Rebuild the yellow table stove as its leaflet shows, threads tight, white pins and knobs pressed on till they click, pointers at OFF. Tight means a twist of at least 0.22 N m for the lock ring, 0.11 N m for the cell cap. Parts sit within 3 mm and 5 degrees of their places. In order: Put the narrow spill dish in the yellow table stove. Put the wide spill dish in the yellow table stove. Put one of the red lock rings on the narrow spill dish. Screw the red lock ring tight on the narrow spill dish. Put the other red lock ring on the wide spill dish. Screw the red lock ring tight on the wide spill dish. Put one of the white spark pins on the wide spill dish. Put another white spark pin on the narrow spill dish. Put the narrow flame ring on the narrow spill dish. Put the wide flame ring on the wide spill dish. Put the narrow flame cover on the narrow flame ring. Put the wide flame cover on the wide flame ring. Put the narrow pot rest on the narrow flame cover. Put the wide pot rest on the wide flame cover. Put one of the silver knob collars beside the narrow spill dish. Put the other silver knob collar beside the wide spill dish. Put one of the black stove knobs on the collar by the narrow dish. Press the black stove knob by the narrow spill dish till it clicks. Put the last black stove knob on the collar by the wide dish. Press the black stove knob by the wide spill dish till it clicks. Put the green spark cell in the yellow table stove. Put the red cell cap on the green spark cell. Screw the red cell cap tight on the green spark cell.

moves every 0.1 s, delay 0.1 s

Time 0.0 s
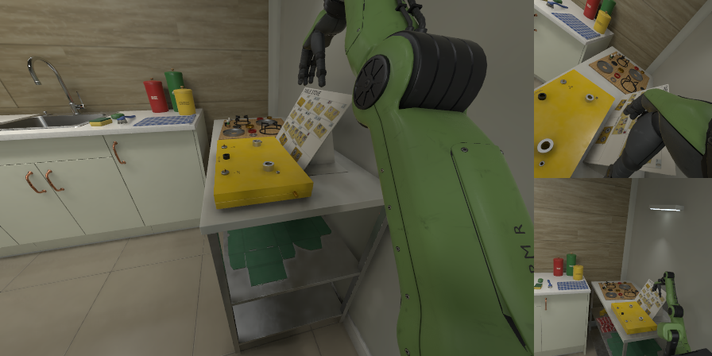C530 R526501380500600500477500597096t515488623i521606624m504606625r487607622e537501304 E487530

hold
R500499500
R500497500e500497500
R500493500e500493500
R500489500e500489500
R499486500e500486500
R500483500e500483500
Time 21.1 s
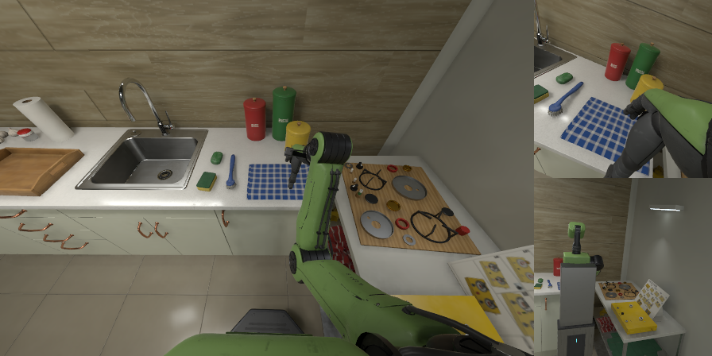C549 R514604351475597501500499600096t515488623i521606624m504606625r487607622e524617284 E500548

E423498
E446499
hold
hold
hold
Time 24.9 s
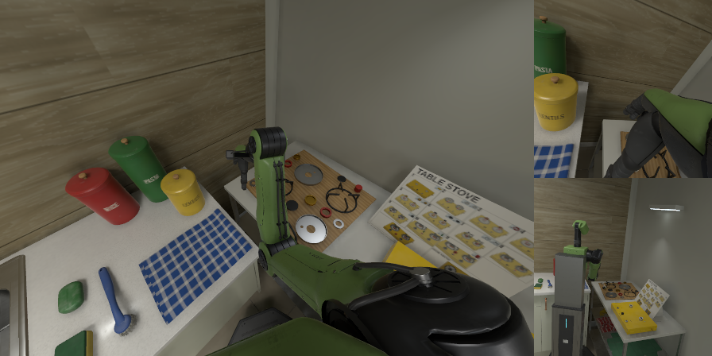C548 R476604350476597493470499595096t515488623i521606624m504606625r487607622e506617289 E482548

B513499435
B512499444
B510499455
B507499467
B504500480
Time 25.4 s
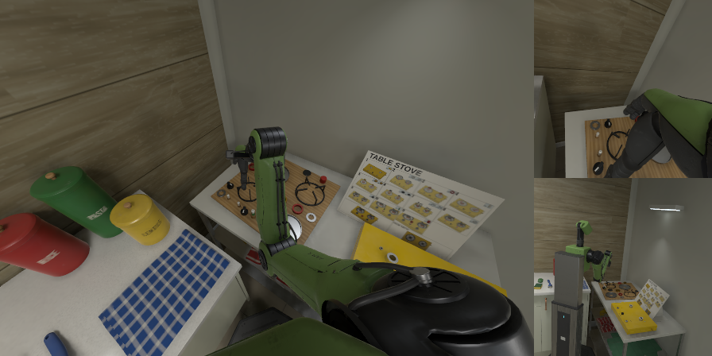C548 R476604350476597493470499595096t515488623i521606624m504606625r487607622e506617289 E482548

R499499499
hold
R499500499
hold
hold
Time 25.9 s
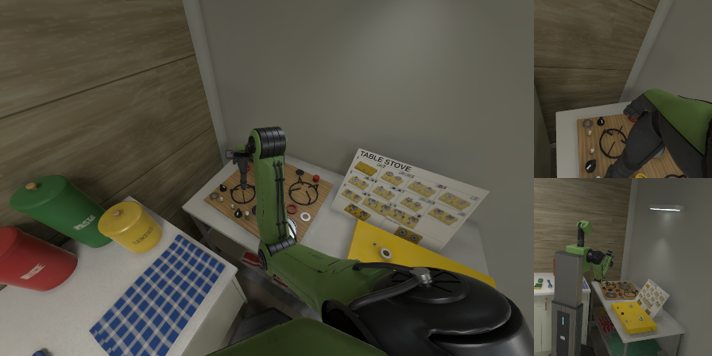C548 R476604350476597493470499595096t515488623i521606624m504606625r487607622e506617290 E482548

hold
hold
Rr500497501
Ri501500500m501500500r500476499
Ri502500500m502500500r501442481
Rr502439455
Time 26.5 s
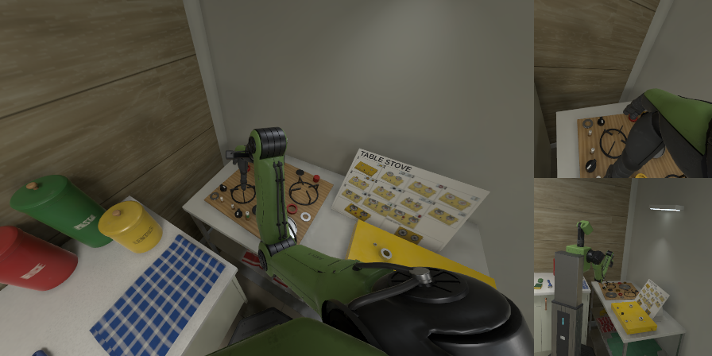C548 R476604350476597493470499595096t515488623i522606624m504606625r487592622e506617289 E482548

Ri502500500r503460449
hold
Rr501499484
hold
R502503500t500505501i500491501m500494500
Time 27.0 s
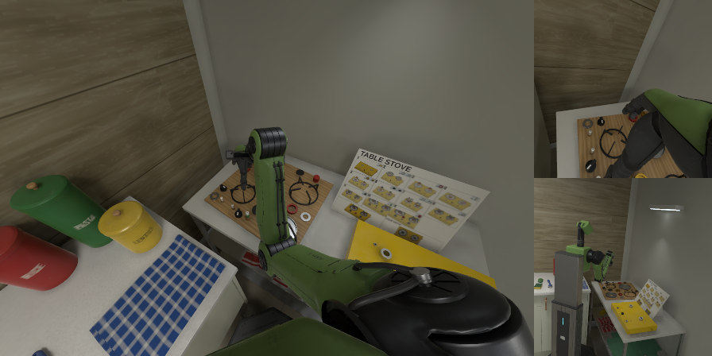C548 R476604350476597493470499595096t515488623i524605624m506606625r490540568e506617289 E482548

R507511500500500498500t500512501i500485501m500488500
R514520500501501497500i500486501m500488500
R520529500502502495500t500513500i500489500m500488500
R525536500502502494500t500513500i500489500m500488500
R529542499502502493500t500514500i500489500m500488500
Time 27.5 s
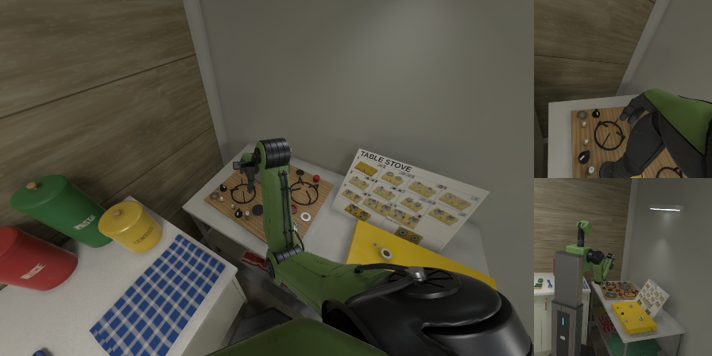C548 R481612350480598495471499596076t515500624i524589626m506593625r490540567e511621286 E482548

R531545500502503492500t500513500i500489500m500488500
R532546500502502492500t500512500i500488500m500488500
R532546500502502492500t500510500i500488500m501488500
R531545500502501492500t500509500i500487500m501488500
R529543500502502493500t500509500i500494500m500489500
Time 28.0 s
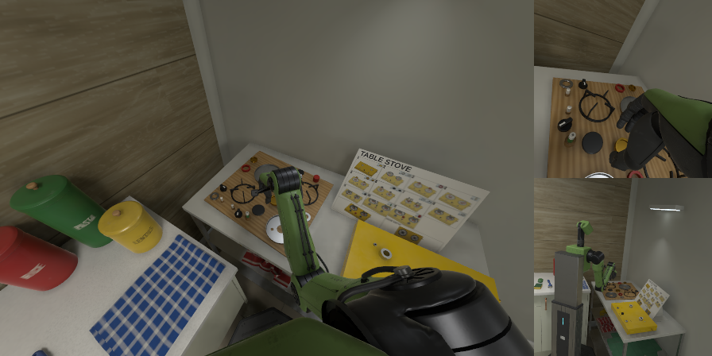C548 R498637350495600499475500597035t515521624i524569626m506573625r490540567e527630273 E482548

R526539500501504496500t500509500i500495500m500495500
R522534500500506498500t500503500m500496500
R516530501500505500500t500504500m500498500
R510527501500503500500t500503499i499497499m500496499r500501499
R504522500t500501500i500500499m500499500
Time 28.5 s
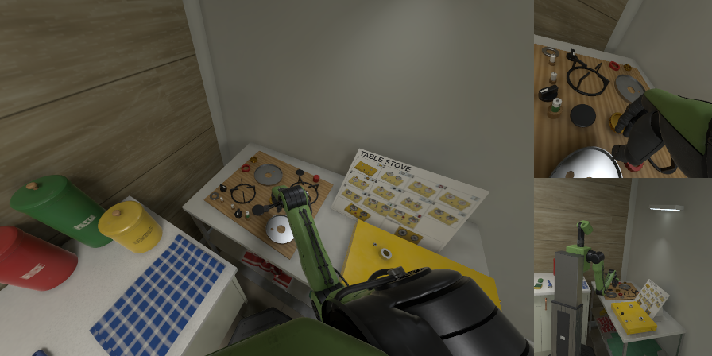C548 R509654350500600500481500598019t515529624i524563626m507564626r490540567e540633264 E482548

R501515500t500501500
R500508500i500501500
hold
hold
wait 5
R500508502
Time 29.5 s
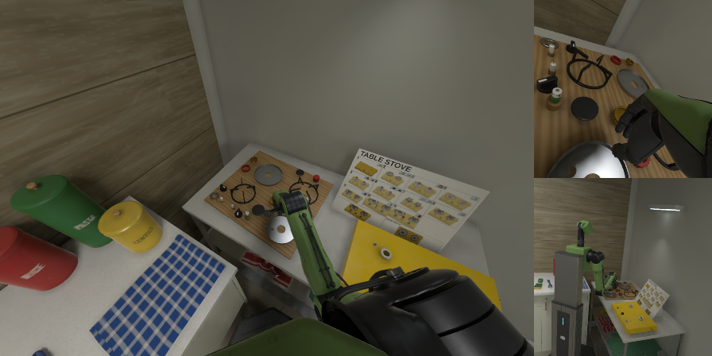C548 R510661350500600500482500598016t515531624i523562625m506563625r490541566e541634261 E482548

R500517502
R500521502500499500500
R500519501
R500517500501499500500
R500514499
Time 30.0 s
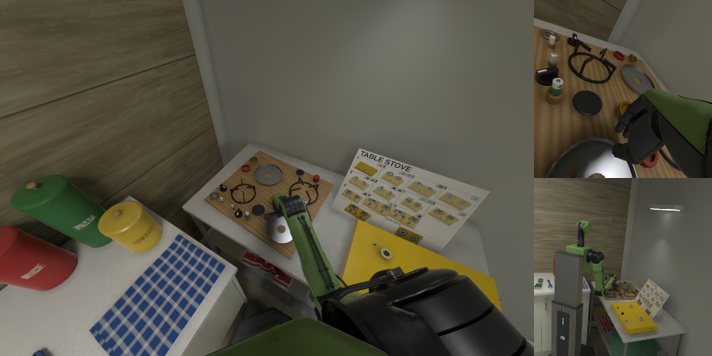C548 R510668351500600500481500598016t515531624i523562625m506563625r490541566e541634260 E482548

R499511500
R499509500
hold
R500502500
hold
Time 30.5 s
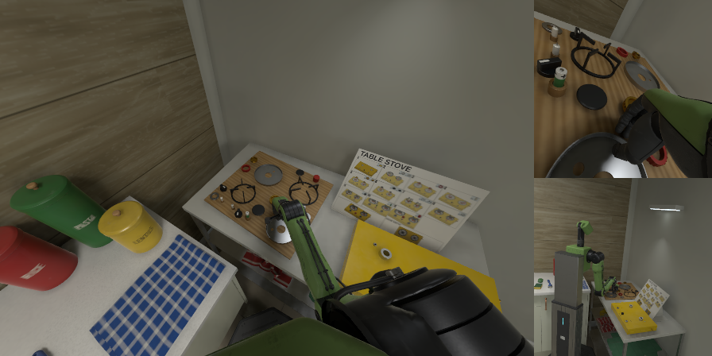C548 R510673351500600501481499598016t515531624i523562625m506563625r490541566e541634259 E482548

hold
Rt500505500i500496500m500495500
hold
Ri500496500m500494500
Rt500506500i500496500m500494500
Rt500505500i500496500m500494500
Rt500506499i500496500m500499499
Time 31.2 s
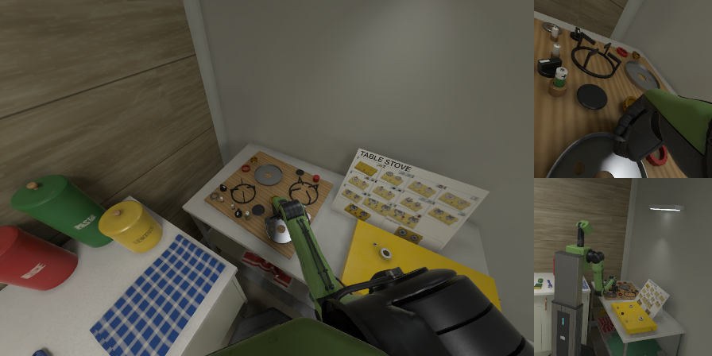C548 R510673351500600501481499598008t515534625i523558625m507557626r490541566e541634260 E482548

Rt500507499i500495500
Ri500495500
Ri500501500
Rt502512496i498493497m499494498r500500499
Rt503524488i497486493m499487494r500500497
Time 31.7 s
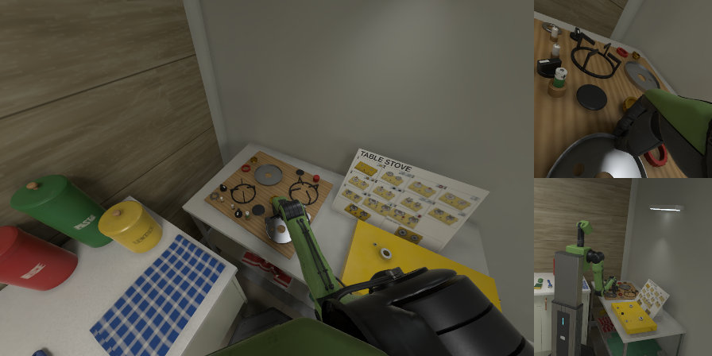C548 R510673351500600501481499598000t515540625i524555626m507556625r490541566e541634260 E482548

Rt505534480i495480490m498482490
Rt505532481r500500497
Rt505533482r500500497
Ri493483492m497484491
Rr500500497
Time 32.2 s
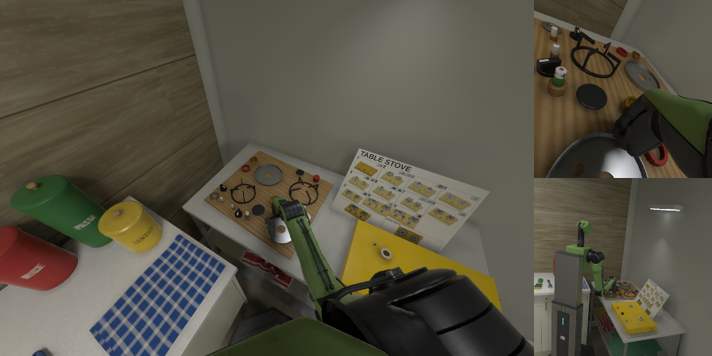C548 R510673351500600501481499598000t516542623i527552625m508554624r490541561e541634259 E482548

hold
Ri495482491r500497498
hold
hold
hold
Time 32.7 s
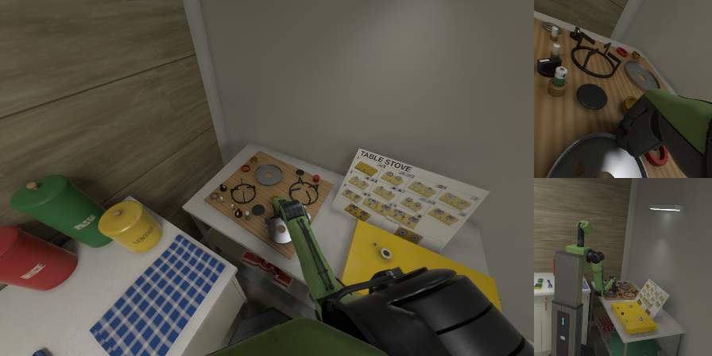C548 R510673351500600501481499598000t514543623i522554625m506554624r490539559e541634259 E482548

Ri498481491
hold
hold
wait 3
R499496498503498500500
R497491497508497501500
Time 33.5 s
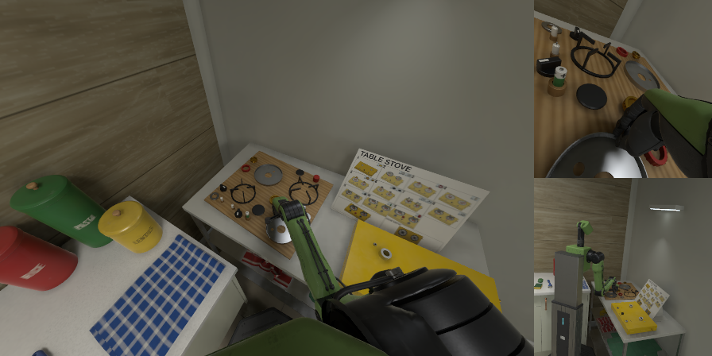C548 R510673351500600501481499598000t515542623i525553625m506554624r490538558e541634259 E482548

R496485496512497503500
R497481494515496504500
R498479492518496504500
R499479490519496505500
R499480489519497505500
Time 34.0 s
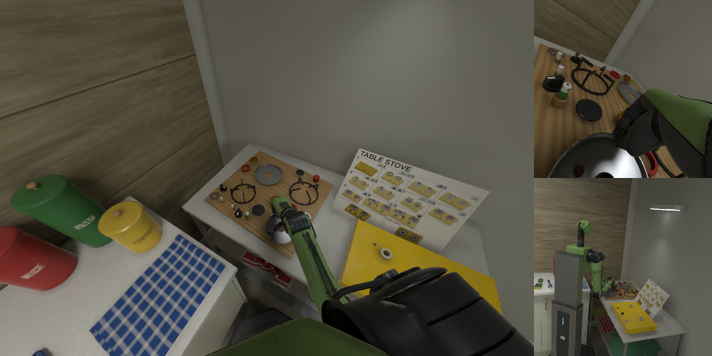C548 R509665349494596526475474593000t515542623i525553625m506554624r490538558e545635249 E482548

R500481488518497505500
R500482487518497506500
R501483486518497506500
R502485485518497506500
R503486486516497505500
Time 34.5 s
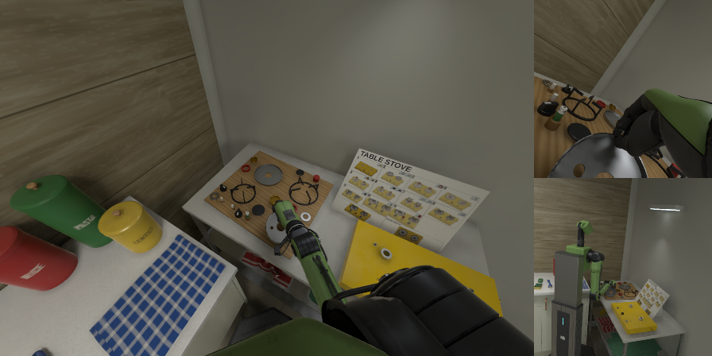C548 R508655344483584552474446580000t515542623i525553625m506553624r490538558e552633233 E482548

R502485491510498503500
R501481497
R500475500501499501500
R500470500501499501500
R500463503
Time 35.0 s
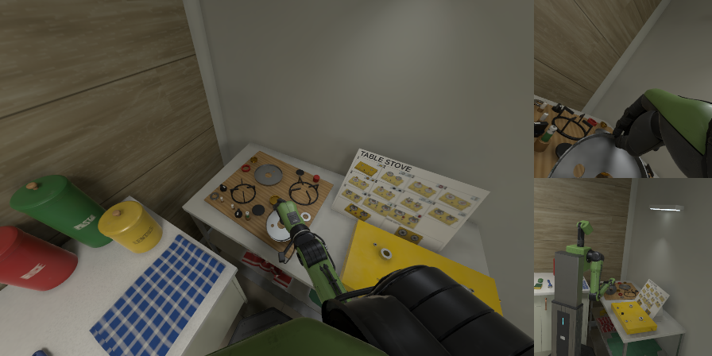C548 R509644341477574564475432569000t515542623i525553625m506553624r490538558e557631227 E482548

R501458509501500500500
R503463524502500500500
R506474540502502501500
R507487551502503501500
R507495554502504500500
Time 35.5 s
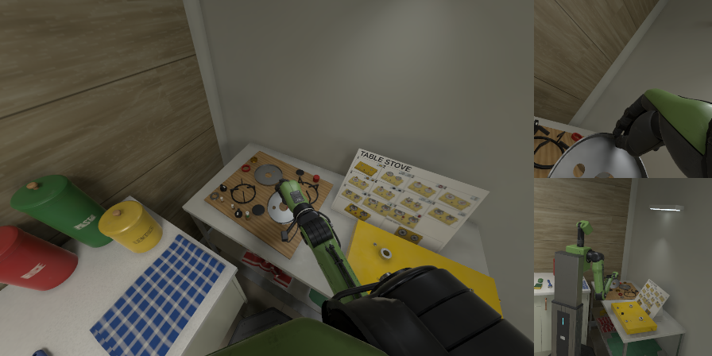C548 R511627353477572566476430568000t515542623i525553625m506553624r490538558e562631241 E482548

R506498553501505500500
R505498550501505500500
R505499542500504500500
R504499532500503500500
R503499518
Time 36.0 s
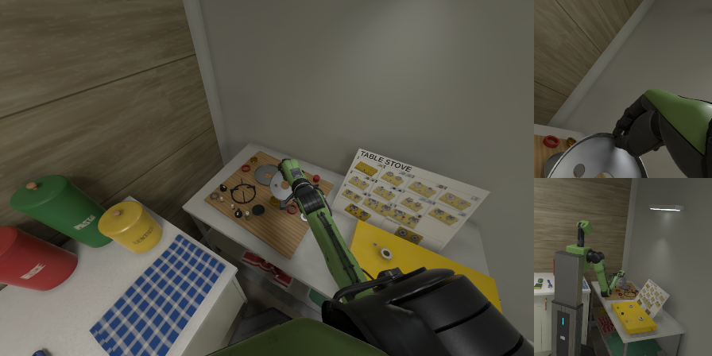C548 R514627377481571568481429568000t515542623i525553625m506553624r490538558e559631262 E482548

hold
R500499501
hold
B500500499
B500500495
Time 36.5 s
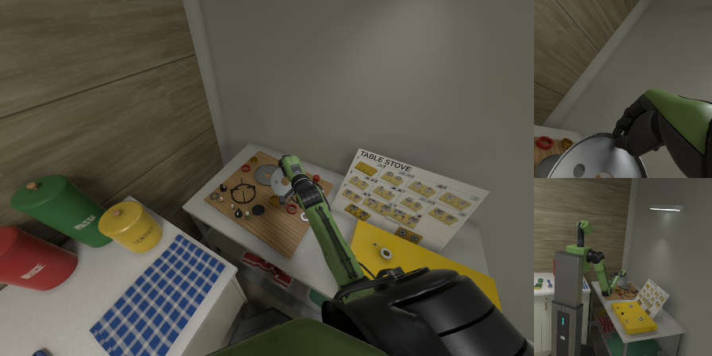C548 R514626380482570569482429568000t515542623i525553625m506553624r490538558e557630267 E482548

B500500488
B500500478
R501500499 B500500468
R502500499 B500500459
B500500451
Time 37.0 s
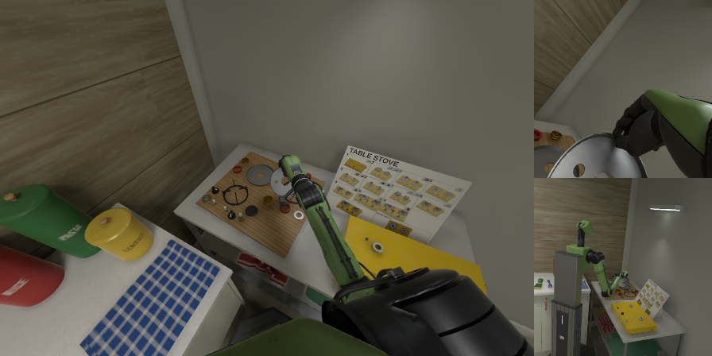C548 R515626380482570569482429568000t515542623i525553625m506553624r490538558e557630267 E482548

B500500444
B500500437
R500499499 B500500431
B500500425
R501499500 B500500421
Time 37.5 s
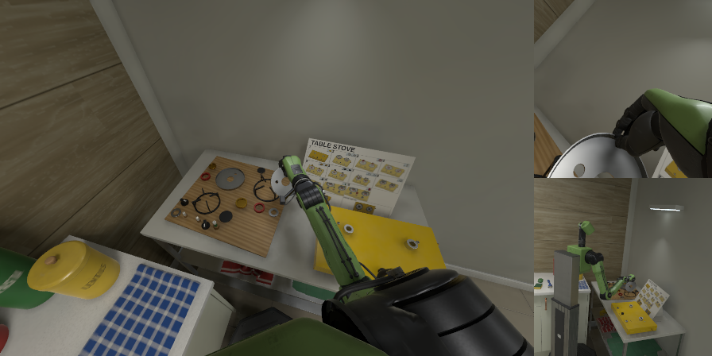C548 R515626380482570569482429568000t515542623i525553625m506553624r490538558e557630268 E482548

R501500500 B500500418
B500500415
B500500413
B500500413
B500500414
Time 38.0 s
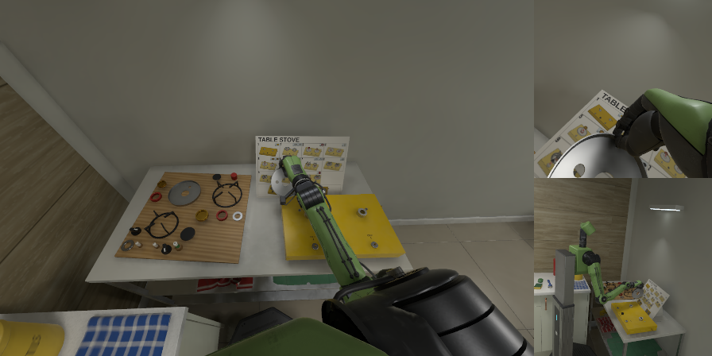C548 R515627380482570569482429568000t515542623i525553625m506553624r490538558e558630266 E482548

R500499500 B500500416
B500500419
B501500422
B501500427
B500500432
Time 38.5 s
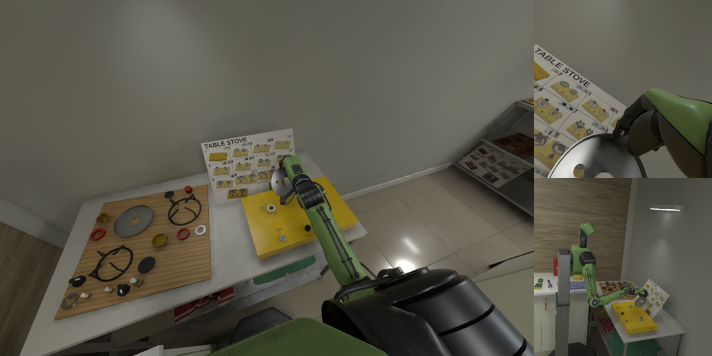C548 R515627380482570569482429568000t515542623i525553625m506553624r490538558e558630266 E482548

B500500439
R499499499 B500500447
B500500455
B500500463
R499500501 B500500472
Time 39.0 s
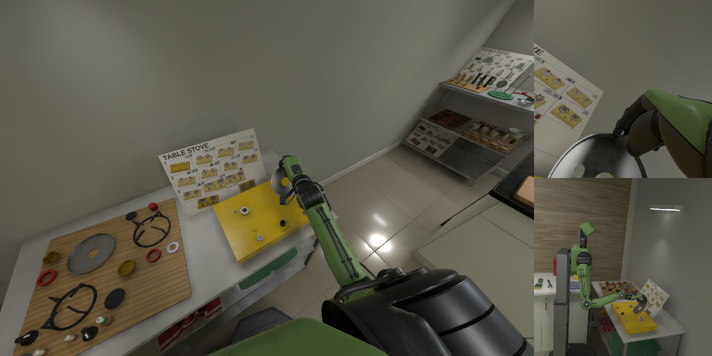C548 R515626380482570569482429568000t515542623i525553625m506553624r490538558e558630266 E482548

B500500481
R499499500 B500500491
R498499500
hold
hold
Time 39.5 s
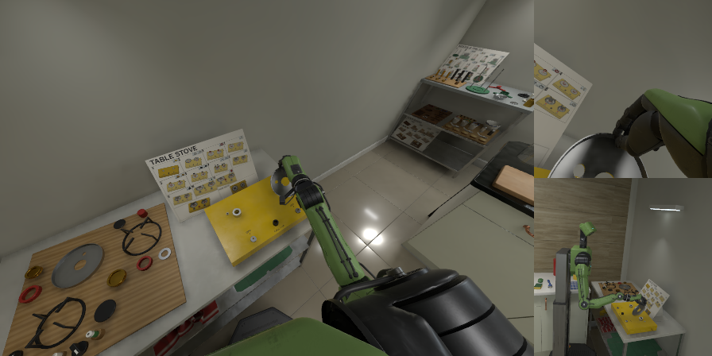C548 R514626380482570569482429568000t515542623i525553625m506553624r490538558e557630266 E482548

hold
hold
R495509504
R491518509
R492522509498500499500
R496520507496501499500
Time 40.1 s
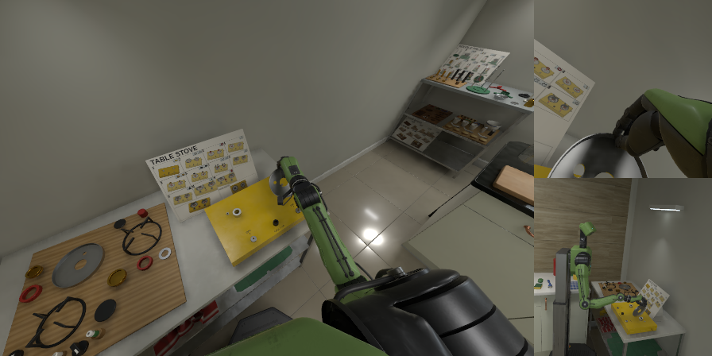C548 R513629381482570569482429568000t515542623i525553625m506553624r490538558e554631267 E482548

R498519507492502498500
R498519509489503498500
R498517512487504497500
R498516513487504497500
R498513510489503497500
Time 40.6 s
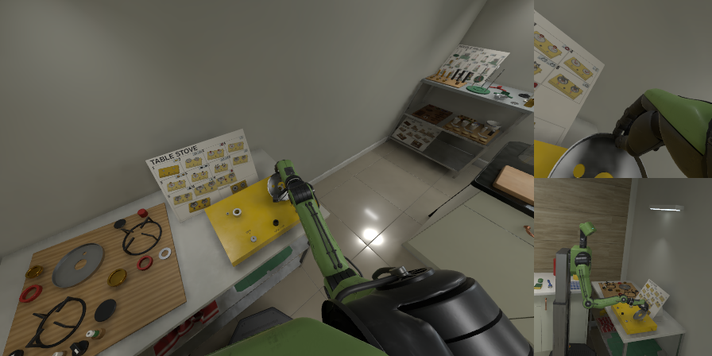C548 R511640386486579560483438577000t515542623i525553625m506553624r490538558e548631272 E482548

R499510506491502498500
R500504503
hold
hold
R498500500498500500500
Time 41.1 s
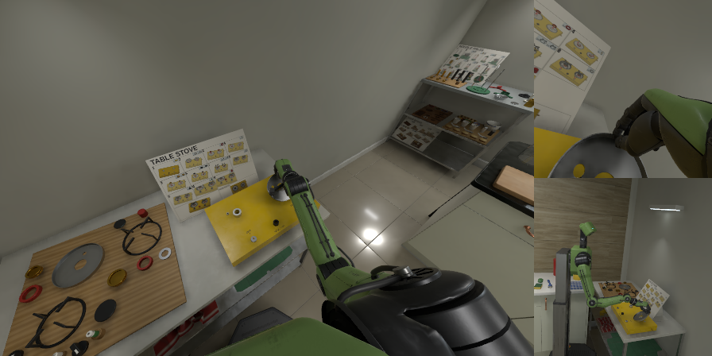C548 R511645389491587548484451586000t515542623i525553625m506553624r490538558e545629278 E482548

R496502501495500499500
R496505503493501499500
R498508505491502498500
R499509506491502498500
R500508505493502499500
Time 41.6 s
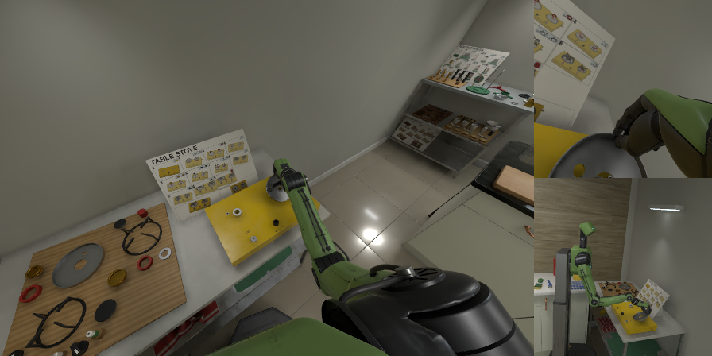C548 R510648390494592538485461591000t515542623i525553625m506553624r490538558e542628281 E482548

R500504503496501499500
hold
hold
hold
R500502501498501500500
R500504503496501500500
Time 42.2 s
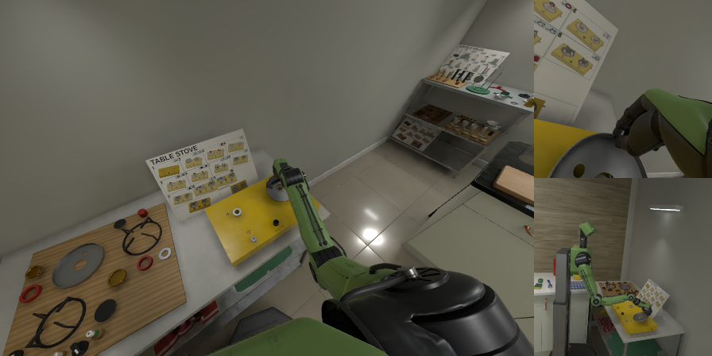C548 R510650391495594534485466593000t515542623i525553625m506553624r490538558e540626284 E482548

R500506505493502499500
R500508505492502499500
R500505503
R500503501497501500500
R500503502496501499500
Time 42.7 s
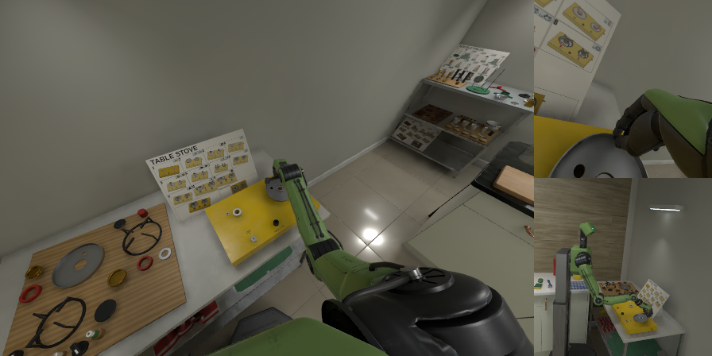C548 R510653393497597525488475596000t515542623i525553625m506553624r490538558e538624288 E482548

R500506503493502499500
R500509504492502499500
R501510503492502499500
R501510502492502499500
R501508502492503499500
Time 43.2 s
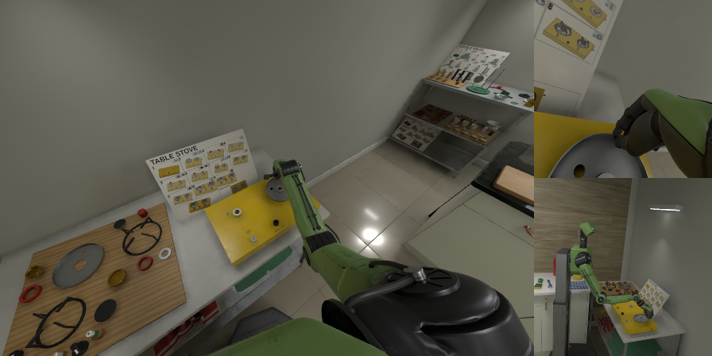C548 R510657394498599514490486599000t515542623i525553625m506554624r490538558e536621293 E482548

R500505501495502500500
R500502500498501500500
hold
hold
hold
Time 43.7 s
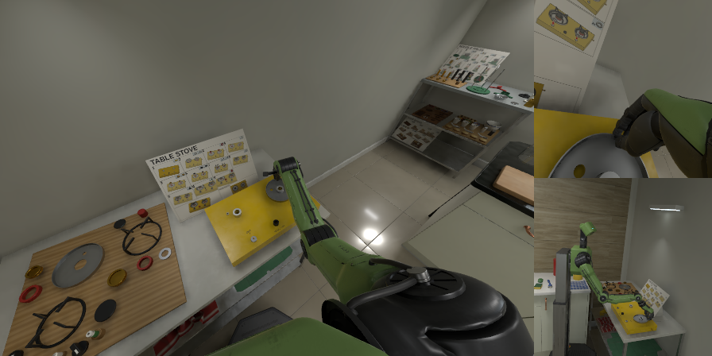C548 R511659394499600506492494600000t515542623i525553625m506554624r490538558e535619297 E482548

hold
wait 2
R500500500t502518493i497491496m499492496
Rt499500500i500499500m500499500
R501501500t500499500i500502500m500501500
R500501500499500500500t500498500i500503500m500503500
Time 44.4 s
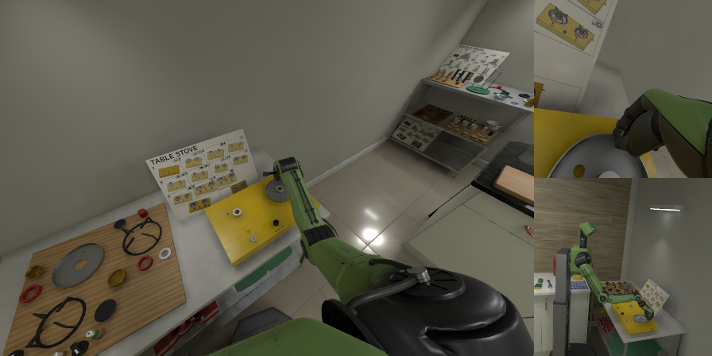C548 R511659394499600506492494599000t514541624i525554625m506554625r490538558e535619297 E482548

R500499500494502499500t500497499i500504499m500504499
R499497500488503499500t500492500i501508500m500508500r500500502
R498497500485504499500t500482500i500516500m500517500r500501504
R498497500485505500500t501479501i500519501m500519501r500502506
R499497501485506500500i499515500r500501504
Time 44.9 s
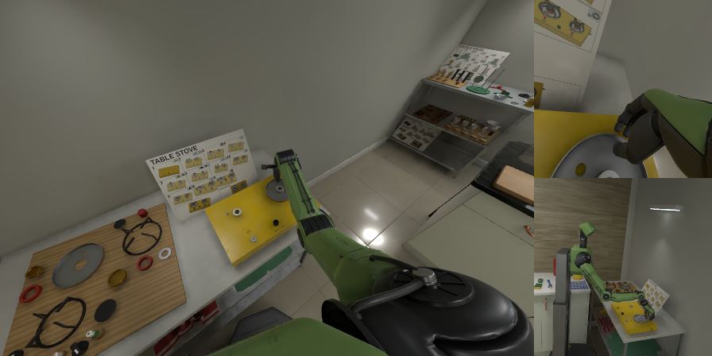C548 R510659393500599490497510599023t514529624i525566625m507567625r490538561e532614302 E482548

R499497501486506500500r500501504
R499498499488506500500t500497500
R500500497491506500500
R501500492495504500500i499500500
R503499489498503500500
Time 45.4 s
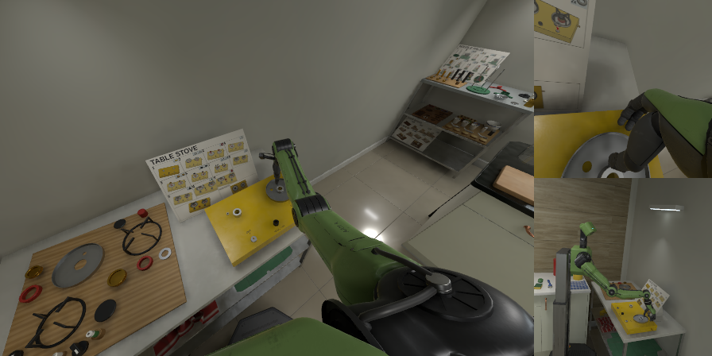C548 R510658392498595470507531595046t515517624i524578625m507577625r490540566e528604312 E482548

R509500489500505500500
R516500495500509500500
R520501496499511500500
R520501495499511500500m500497500
R519500492500511500500i500498500
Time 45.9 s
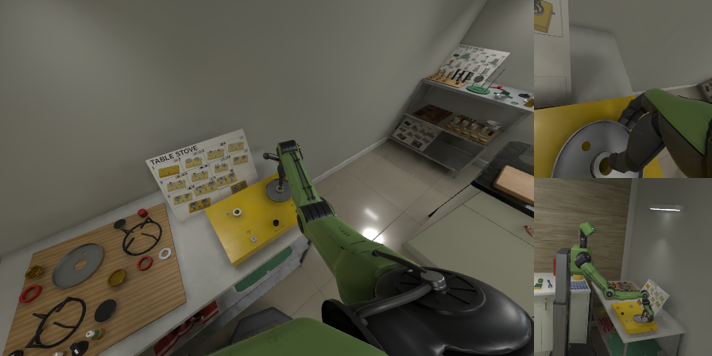C548 R516657388494595469520531593047t515516624i524579625m507578625r490540566e532608309 E482548

R518500490500511500500
R517500487500512500500i500497500
R516500485500511500500i500496500m500501500
R513501483500510500500i500496500
R511501481499510500500i500495500
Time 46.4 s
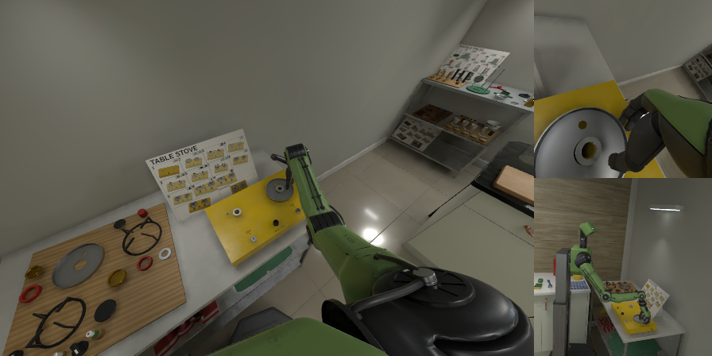C548 R525658383488595472538531587047t515516624i524579625m507577625r490540566e539613304 E482548

R508500479499509500500
R506500479500507500500
R503500482500504500500i500496500
R500500486499502500500
R499500492499501500500
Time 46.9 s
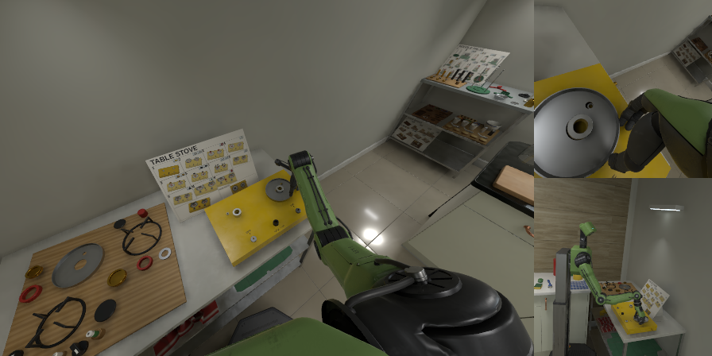C548 R529658373484595474549531582045t515516624i524576626m507578625r490540566e544619296 E482548

hold
Ri500499499
hold
R499500500500500500500
R501500501500502500500
R504499502500504500500i501500500
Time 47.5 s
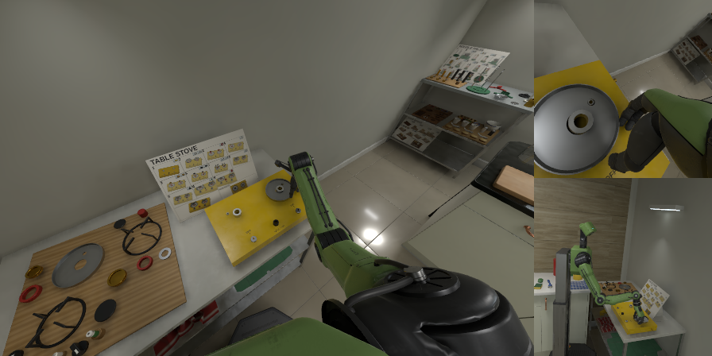C548 R529658372484595473550531581045t515516624i523576625m507578625r490540566e544620295 E482548

R507499502500505500500
R508499501501504500500i500502501
R506497499503497498500
R503493497505490497500
R501491496506486496500
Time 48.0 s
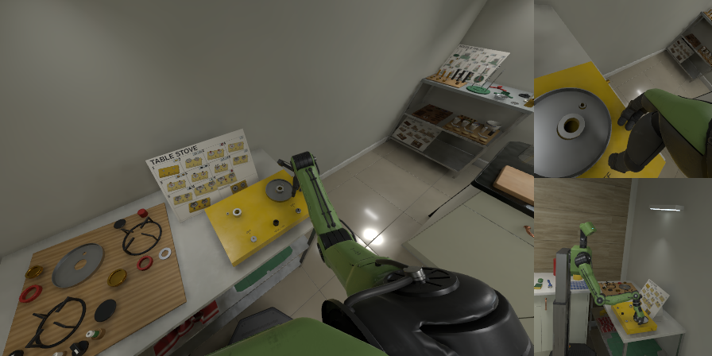C548 R532657372484596476553529579046t515516624i524577626m507578625r490540566e546620294 E482548

R500490496507485496500
R498490497508485496500
R496490497509486497500
R492490498507488498500
R490489499504491499500
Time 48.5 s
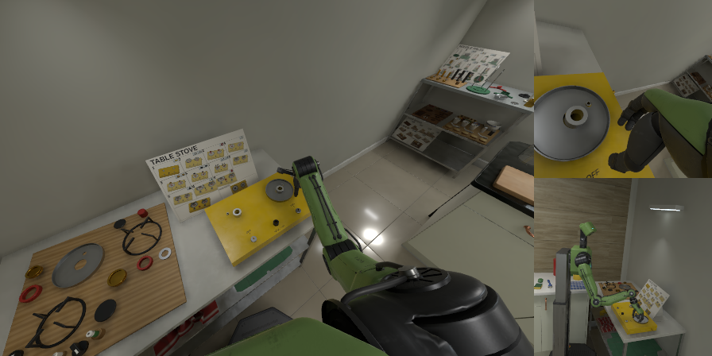C548 R531652371496599487530513594046t515516624i524577626m507578625r490540566e550623288 E482548

R492493499502495499500
hold
hold
hold
hold
B500500503
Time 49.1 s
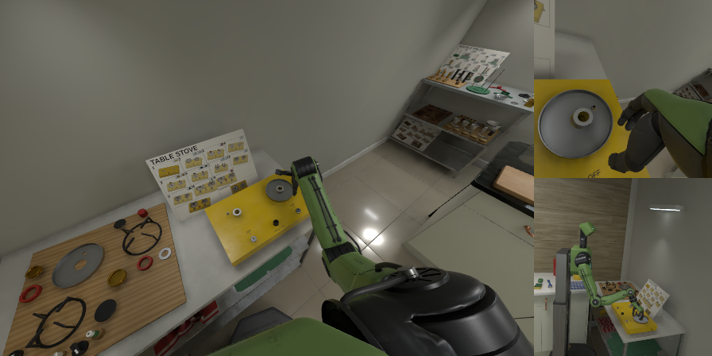C548 R529650371498599490524510596046t515516624i524577626m507578625r490540566e549624287 E482548

B500500509
R500500500500500500500 B500500517
B500500525
R499500501 B500500532
B500500539
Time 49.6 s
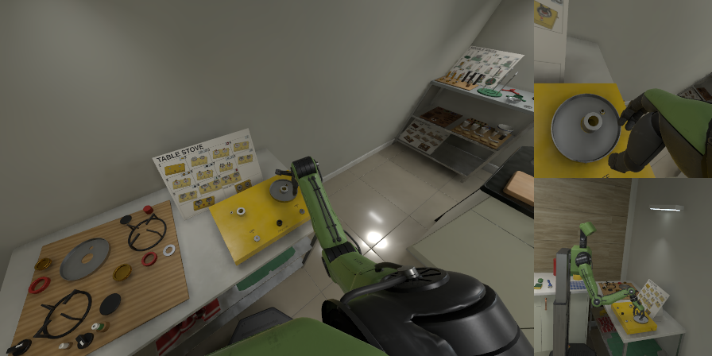C548 R529650371498599490524510596046t515516624i524577626m507578626r490540566e549624287 E482548

B500500545
R499500500 B500500551
B500500558
B500500563
B500500568
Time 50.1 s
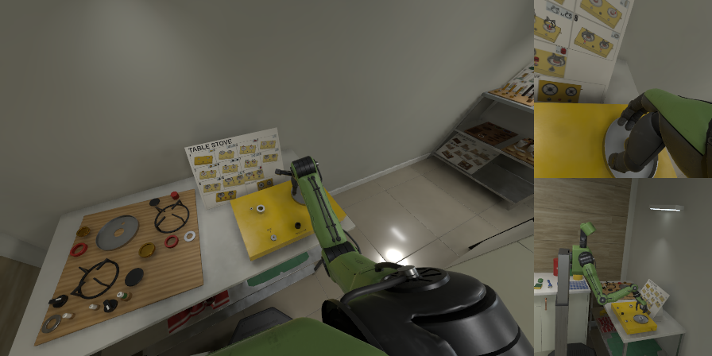C548 R529650371497599490524511596046t515516624i524577626m507578625r490540566e549624287 E482548

R499500500 B500500571
B500500576
B500500580
B500500583
R499499499500500500500 B500500585
